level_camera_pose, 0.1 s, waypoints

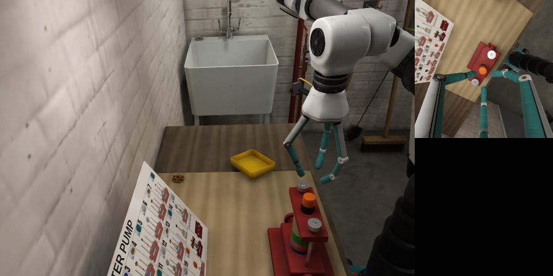R 211 474 559, 0 100 0, 100 0 -3, 41, tips 0 -27 200, 23 13 200, -23 13 200. Camera 788, -3 56 83, 100 5 0
R553619390500600500600500497041t500500500i500500500m500500500

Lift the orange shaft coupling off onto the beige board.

R552624389500600500600500497042
